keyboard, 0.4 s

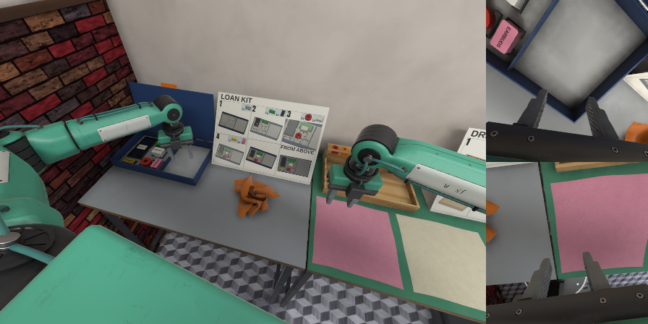R 272 493 315, 1 100 0, 98 0 -20, 46. L -236 559 557, 0 100 -1, 97 0 23, 57. Base. Head 24 46. Camera 659, 0 73 69, 100 0 0

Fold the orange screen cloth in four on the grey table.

R> a35 f17 w36 e1 L> d42 r3 s11 e16
